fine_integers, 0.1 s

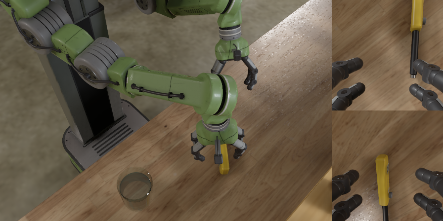R 648 -17 125, 9 16 -98, -68 -71 -17, 71, tips 19 -43 146, 18 43 147, -18 43 147, -18 -43 147. L 536 184 120, 44 -16 -88, -61 -77 -17, 62, tips 18 39 146, 18 -39 147, -18 -38 147, -18 38 147. Camera 839 -380 859, -42 39 -82, 68 73 0
64843,-1711,12526,-27531,10937,-349,7052,1851,-4318,14637,1842,4335,14682,-1842,4310,14678,-1842,-4309,14657,53575,18398,12034,-28488,10622,-7550,6230,1844,3920,14631,1842,-3910,14682,-1842,-3797,14658,-1842,3818,14665

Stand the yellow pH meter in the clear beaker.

64843,-100,11313,-27500,10794,-134,7031,1851,-4354,14707,1842,4390,14697,-1842,4318,14678,-1842,-4334,14655,54239,20792,14132,-27896,9989,-6608,6050,1844,3858,14630,1842,-3883,14683,-1842,-3826,14649,-1842,3828,14658
